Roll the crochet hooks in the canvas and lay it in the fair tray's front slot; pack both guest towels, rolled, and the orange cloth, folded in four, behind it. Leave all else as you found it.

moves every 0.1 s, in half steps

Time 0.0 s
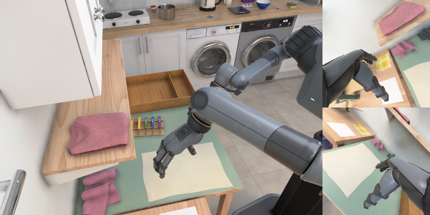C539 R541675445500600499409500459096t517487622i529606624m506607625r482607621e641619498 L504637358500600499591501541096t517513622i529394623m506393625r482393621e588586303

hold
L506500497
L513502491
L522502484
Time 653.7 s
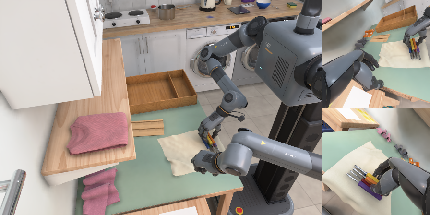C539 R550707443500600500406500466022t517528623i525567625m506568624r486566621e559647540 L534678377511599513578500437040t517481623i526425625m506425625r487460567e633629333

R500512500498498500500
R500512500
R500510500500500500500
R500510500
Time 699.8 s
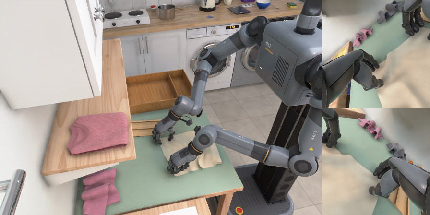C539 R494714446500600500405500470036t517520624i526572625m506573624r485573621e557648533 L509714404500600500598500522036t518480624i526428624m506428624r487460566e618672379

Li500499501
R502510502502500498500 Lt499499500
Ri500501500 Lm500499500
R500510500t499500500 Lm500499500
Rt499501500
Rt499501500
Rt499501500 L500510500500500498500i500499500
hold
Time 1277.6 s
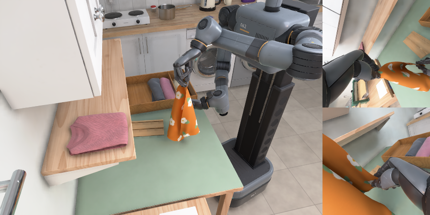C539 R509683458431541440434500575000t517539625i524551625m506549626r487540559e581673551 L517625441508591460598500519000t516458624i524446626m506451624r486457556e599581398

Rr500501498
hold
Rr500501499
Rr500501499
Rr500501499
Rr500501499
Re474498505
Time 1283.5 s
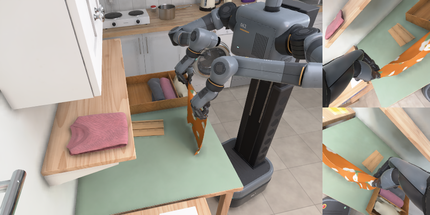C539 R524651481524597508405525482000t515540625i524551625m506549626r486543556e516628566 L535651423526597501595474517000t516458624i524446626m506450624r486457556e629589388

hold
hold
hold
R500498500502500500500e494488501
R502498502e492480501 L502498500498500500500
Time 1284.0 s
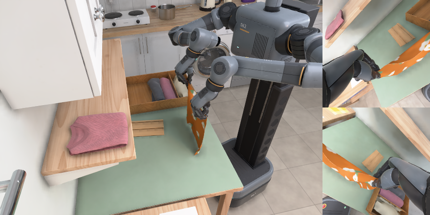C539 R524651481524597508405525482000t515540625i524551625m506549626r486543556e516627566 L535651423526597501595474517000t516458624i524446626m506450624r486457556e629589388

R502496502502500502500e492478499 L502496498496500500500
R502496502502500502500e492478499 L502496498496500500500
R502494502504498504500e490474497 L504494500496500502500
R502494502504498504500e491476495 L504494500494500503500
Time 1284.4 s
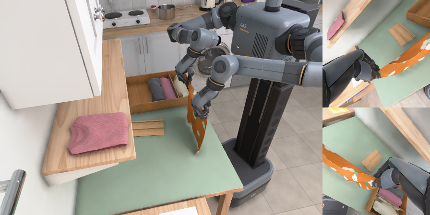C539 R524650482522597511405524482000t515540625i524551625m506549626r486543556e514622566 L536650422525597498595476518000t516458624i524446626m506450624r486457556e629588388

R504492502504498504500e491478495 L504494498494500503500
R504494504504498504500e493480495 L504494498494502503500
R502494504504498504500e493478495 L504494498494502503500
R502496502504500502500e493476495 L502496500496500500500
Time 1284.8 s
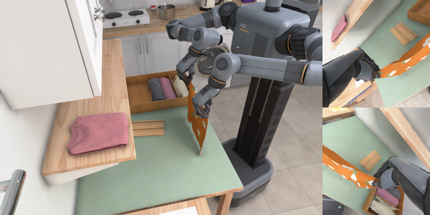C539 R525649483519597514404522482000t515540625i524551625m506549626r486543556e512617565 L536649422523597494596479518000t516458624i524446626m506451624r486457556e630588388

R502496502502500502500e494476499 L502498500496500500500
Re496480498 L502498500
L502498500
R500498500502500500500
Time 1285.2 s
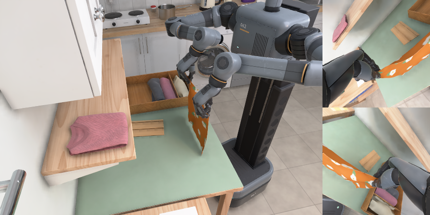C539 R525649483519597515404521482000t515540625i524551625m506549626r486543556e511614565 L537649422523597492596479519000t516458624i524446626m506451624r486457556e630588388

hold
hold
hold
hold
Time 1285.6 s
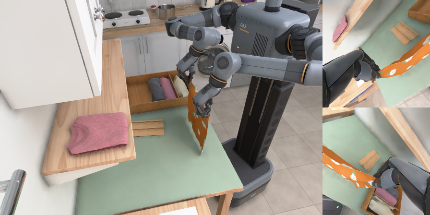C539 R525648483519597516404522482000t515540625i524551625m506549626r486543556e511614565 L537649421523597492596479519000t516458624i524446626m506451624r486457556e630588388

hold
hold
L500500500
hold
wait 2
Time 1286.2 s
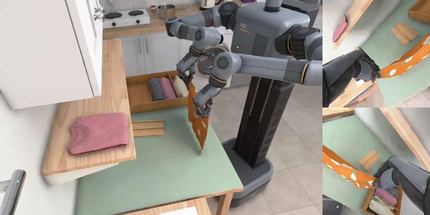C539 R525648483519597516404522482000t515540625i524551625m506549626r486543556e511614565 L537649422523597492596479519000t516458624i524446626m506451624r486457556e630588388

R500502500e497488506 L500502500
R500504502e497482506
R500504502e497482506 L502504500
R502504500e496484504 L502508500
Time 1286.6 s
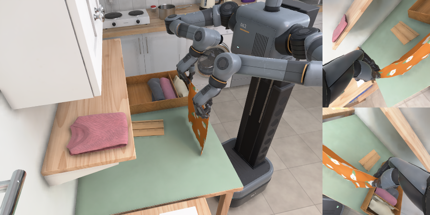C539 R525649483519597516404522482000t515540625i524551625m506549626r486543556e511611566 L537649421523597492596479519000t516458624i524446626m506451624r486457556e630588388

R502508502498500502500e498486504 L502510498
R500510502e499486506 L502510498
R500510502500498500500e498482504 L502510498
R500512502e498484504 L502512498
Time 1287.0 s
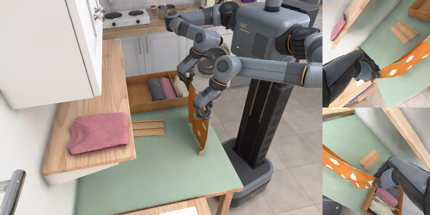C539 R525652483518597516404521481000t515540625i524551625m506549626r486543556e510608567 L537652421523597492596479519000t516458624i524446626m506451624r486457556e630589388

R500512502e499488506 L500512498
R498512502e499486506 L498512500
R494510501e499486506 L494510501
R490510497500500498500e499488506 L490510499500500498500
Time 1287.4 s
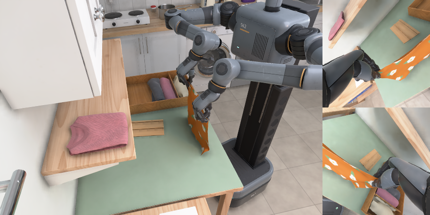C539 R524654484518597516404521481000t515540625i524551625m506549626r486543556e510605567 L536654421523597492596479519000t516458624i524446626m506451624r486457556e630590388

R483510496 L483510496
R477510496500500498500 L479510496502500498500
R476510497500500496500 L476510497502500498500
R476512497 L476512497500500498500
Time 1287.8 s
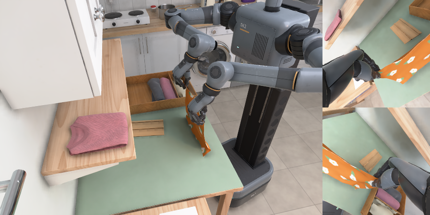C539 R520657483521597516405523482000t515540625i524551625m506549626r486543556e510604568 L531657420525597493595477518000t516458624i524446626m506451624r486457556e625592388

R477514496 L477514496500500498500
R477516496 L479516494
R479518496 L479518496
R479522496 L479522496
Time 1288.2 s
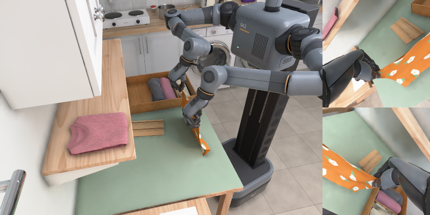C539 R515660482521597516405524481000t515540625i524551625m506549626r486543556e510605569 L527660419526596493595476518000t516458624i524446626m506451624r486457556e620595389

R479524496500500500500 L477524496
R479526496 L477526496
R479526496 L479526496
R479526496 L481526496e478506504
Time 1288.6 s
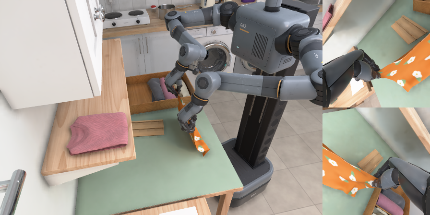C539 R510666481521596516405524482000t515540625i524551625m506549626r486543556e511608569 L522666418526596493595476518000t516458624i524446626m506450624r486457556e616598389

R479524496500500502500e500504500 L481524496500500502500e482506504
R481522496 L481522496498500504500
R483520496498500504500 L482522498498500504500
R484522498499500506500 L482520498499500506500
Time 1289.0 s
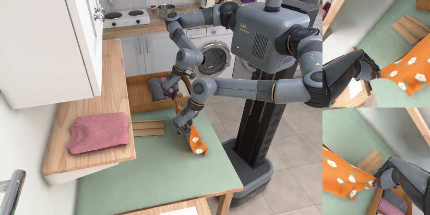C539 R506670480519597516404522481000t515540625i524551625m506549626r486543556e511609568 L518671417524597492596477518000t516458624i524446626m506451624r486457556e612600391

R484522498499500506500 L483520496499500506500
R484522498499500506500e504520500 L486522497499500506500
R484522498499500506500e504520500 L486522497499500506500
R484520498499500506500e502512500 L486520497499500506500
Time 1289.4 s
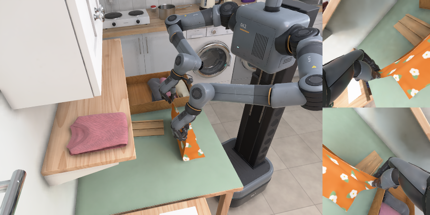C539 R502676479515598515403517481000t515540625i524551625m506549626r486543556e511613568 L514676416519598491597482519000t516458624i524446626m506451624r486457556e611604391

R488518497e502510498 L486518497
R490516497498500504500 L488516497500500504500
R490512499 L490514499500500504500
R492510499500500502500 L494510499498500504500
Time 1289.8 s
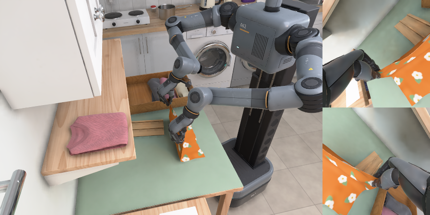C539 R499679479512598514403515481000t515540625i524551625m506549626r486543556e512615567 L511679416517598491597485519000t516458624i524446626m506451624r486457556e609606392

R494508499500500502500 L496506498
R496506500 L496506498500500502500
hold
hold
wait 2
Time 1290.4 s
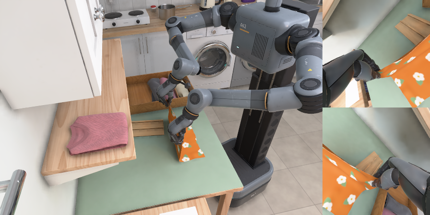C539 R499680479511598514403514481000t515540625i524551625m506549626r486543556e512615567 L510680416516598491597486519000t516458624i524446626m506451624r486457556e609607392

hold
R502500500500500502500
R502502500498500504500 L502502502500500502500
R502504500498500504500 L502504502498500504500
R504506502498500504500 L504506502499500506500
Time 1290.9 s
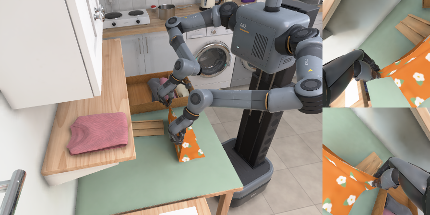C539 R499681479509599514403512481000t515540625i524551625m506549626r486543556e512616567 L511681416514599490597488519000t516458624i524446626m506451624r486457556e610608392

R506506501499500506500 L506506501499500506500
R506508501499500508500 L506508501499500508500
R508510503499500508500 L508510503499500510500
R510514503497500510500 L510514503499500510500
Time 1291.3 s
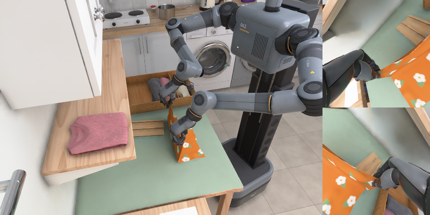C539 R500683479504599513402506481000t515539625i524551625m506549626r486543556e512617567 L512683416508599490598494519000t516458624i524446626m506451624r486457556e613610391

R512514503497500512500 L510514503499500510500
R513514505497500510500 L512514503499500510500
R513514505497500512500 L514514503499500512500
R515516505497500514500 L517516504499500514500
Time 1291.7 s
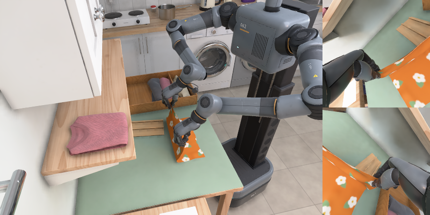C539 R502686480495599511402497481000t515539625i524550625m506549625r486543556e513620568 L514686417500599489598502519000t516458624i524446626m506451624r486457556e618613391

R519518504495500515500 L519516504498500516500
R521518506495500515500 L519516506498500516500
R521518506495500515500 L519518506499500514500
R521518506495500515500e505514493 L519520504499500514500
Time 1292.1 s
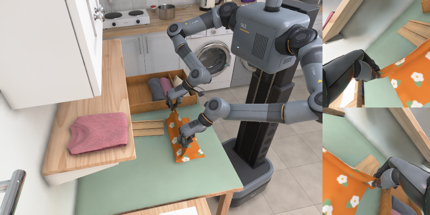C539 R506690481484598507403485481000t515539625i524550625m506549625r486543556e515624567 L518690418489599488597514519000t516458624i524446626m506451624r486457556e625618391

R519520508495500515500e505514493 L521518504498500516500
R521520506495500515500e505516491 L521518506498500516500
R523520506497500514500e507522491 L521520506500500516500
R521520506495500515500e509524491 L521522506500500516500
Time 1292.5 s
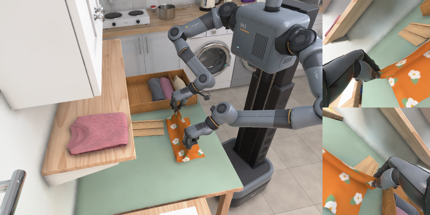C539 R510694482473596504405474482000t515539625i524550625m506548625r486543556e516628565 L522694419477596487595525518000t516458624i524446626m506451624r486457556e633624392

R521522506496500517500 L521522506498500516500e531524509
R523522508496498517500 L523522506498500518500
R525522507496498517500 L523522506498500518500
R523522508496500517500 L521522506498500516500
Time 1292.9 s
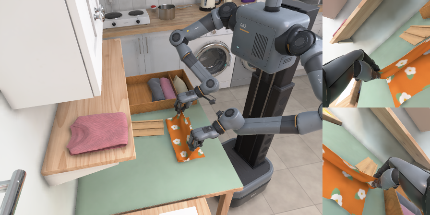C539 R515699483461592501409462482000t515539625i524550625m506548625r486543556e518633563 L526699420465592485591538518000t516458624i524446626m506451624r486457556e640630394

R521522506496500517500 L519520506498500518500
R519522506496500517500 L521520504498502518500
R519520506495500515500 L519520504498502516500
R519516504495500515500 L517518504497500514500
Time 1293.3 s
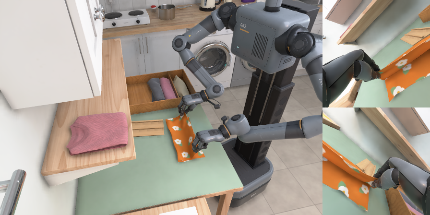C539 R519703484450587497415450484000t515538625i524549625m506548625r486543556e522639561 L530703421453587484585549516000t516458624i524447626m506451624r486457556e647636398

R517516504497500512500 L517516504497500514500
R515516505497500512500 L517514504499500512500
R515516505497498512500 L515514505499500512500
R515514505497498512500 L513514505497502512500
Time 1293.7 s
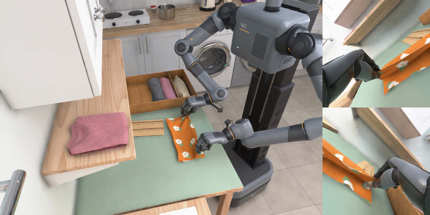C539 R522706485442581495420442485000t515538625i524549624m506548625r486543556e525644558 L533706422445581483580558516000t516458624i524447626m506451624r486457556e650639401

R515512505497500512500 L515514505497502512500
R513512505497500512500 L514512503499500512500
R512510503497500510500e518522498 L510510503499500510500
R510510503497500508500e519522504 L508510503499500510500
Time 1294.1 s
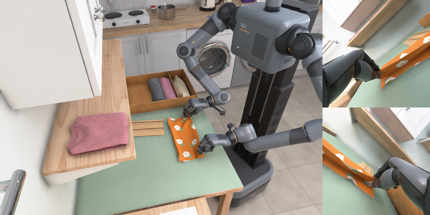C539 R524709486435575493426435486000t515538625i524549624m506548625r486543556e528648557 L536709423438576482575565514000t516458624i524447626m506451624r486457556e652641402

R508508501499500508500e517518506 L508508503499500508500
R504506502499500506500e517514506 L506506501499500506500
R502504502498500504500e513512509 L504502500
R502502502498500504500e509510507 L502502500500500504500
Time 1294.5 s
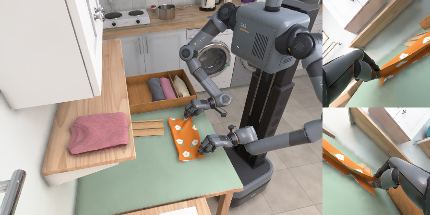C539 R525710486431572492429431487000t515538625i524549624m506548625r486543556e532651558 L537710423434573482572568514000t516458624i524447626m506451624r486457556e652642403

Re506506503
hold
hold
hold
hold
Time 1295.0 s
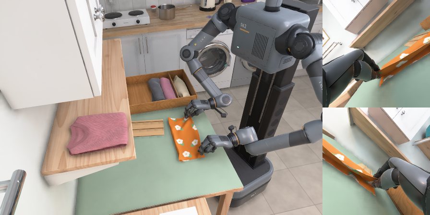C539 R526710486431571492430430487000t515538625i524549624m506548625r486543556e533652558 L537710423433572482571569514000t516458624i524447626m506451624r486457556e652642403

Re505506508
Rt503518494i499493497m500495496r500500501 Lt502485495i499510497m500504498r500500501
Rt502510496i500500499m500501498r500499504e507508511 L500498500498500500500t501493497i500504498m500499499r500501504
Rt501504498i501506501m500504499r500497507 Lt501500499i500500499m500495501r500502508
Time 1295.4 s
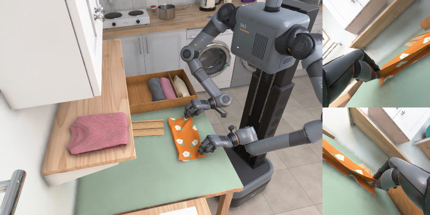C539 R526710486431572492429430487000t515537625i524549624m506549624r487542559e534653560 L537710423433572481571570513000t516459624i524446626m506450623r487458559e652642403

Rt502497499i501511501m500511501r500499506e509506513 Lt501508499i501493499m500489501r500500507
Rt502502499i501506500m500506501r500500506 Lt501504499i500498499m500495501r500501505
R500500500502498500500t501496499i501511499m500508500r500500504e509506513 Lt500508499i501493499m500492500r500501503
Rt500493500m500508500e507506511 Lt500508500i501493500m500493500
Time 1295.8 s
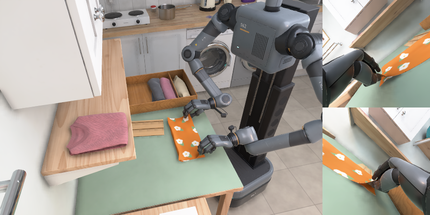C539 R526710486431572492430430486006t517536623i525560625m506559624r487541566e536655562 L537710423433572481571570513008t517466623i525441624m506441624r487460566e652642403

hold
Rt500495500
Rm500501500e507504507
R504500502500500498500 L504500502500502498500
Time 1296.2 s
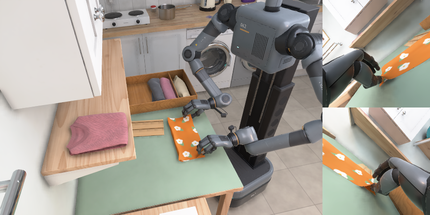C539 R526710486431572492430430486017t517530623i525564625m506564625r487540566e537655564 L537710423433572482571569513018t517471623i525436625m506436624r487460566e652642403

R508500503e513510511 L508500503
R512500503500500498500e515512512 L512498503500500498500
R517498504e517512510 L514498503
R521498504500500498500e517512510 L516498502
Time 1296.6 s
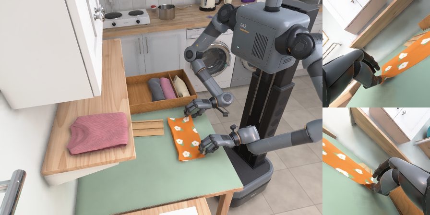C539 R529710487432573492428432486018t517530623i525564625m506564625r487540566e540657566 L540709424434573482572569513018t517471623i525436625m506436624r487460566e653641403

R523498504e519512508 L521500504502500498500
R523500506e519512508 L523500506
R523498504500500498500e519512510 L523498506500500498500
R519498504502500496500t500499500e517510512 L521498504500500498500
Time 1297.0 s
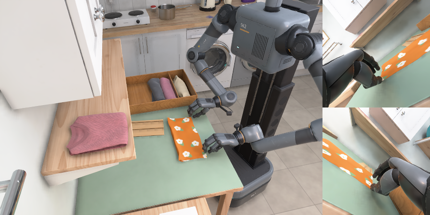C539 R534709488433574492427433486018t517530623i525564625m506564625r487540566e544660568 L545709425435574482573567513018t517471623i525436625m506436624r487460566e656639402

R515498505502498496500e513504513 L518498502500502496500
R510496503503492494500t500498500i500502500m500502500e506498523 L516496502501504494500
R508494503505484489500e502492538 L516492500503506492500
R508490503505480485500t500497500i500503500m500503500e492484543 L516486498503506490500
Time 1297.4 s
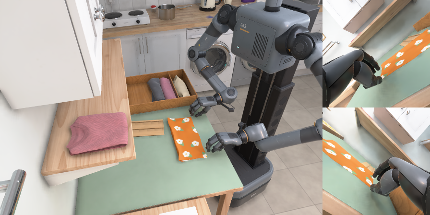C539 R536708488439579489424438478021t517528623i525566625m506566625r487540566e546660574 L549708425438577485577563512018t517471623i525436625m506436624r487460566e659635401

R508484503504478483500t500498500 L516480494503508490500
R506480501505478485500t500497500i500503500m500503500 L516476494503508490500
R504476500505480485500 L515472492503508490500
R504474500506480483500t500497500i500503500m500503500 L515468488503508488500
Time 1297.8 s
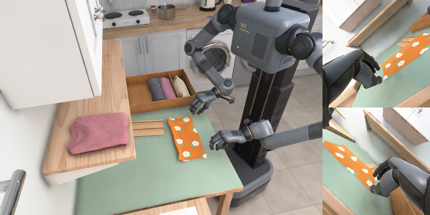C539 R538704488451586484422449464027t517525623i526569625m506569625r487540566e541654581 L553703424445583490582556508018t517471623i525436625m506436624r487460566e661626397

R504470500507478485500 L515462486503508488500
R504468500505478485500t500497500i500503500m500502500 L517458486503508490500
R502466500504480483500 L516458484503508490500
R502466500505480485500t500497500i500502500m500502500e470456521 L514458484503508490500
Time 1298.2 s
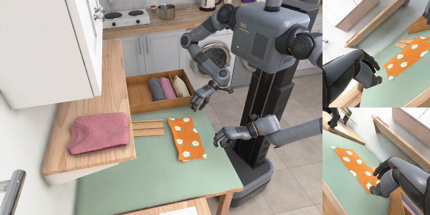C539 R539698488463591481424458451032t517522623i526572625m506571625r487540566e535646587 L556695421451587494587550505018t517471623i525436625m506436624r487460566e664612394

R502468498505482487500 L513460487503506490500
R500472498505486489500i500501500m500502500 L511466489503506492500
R498476500503488492500i500501500 L509470489501506494500
R498482500501490492500t500499500i500501500m500501500 L507478491502504496500
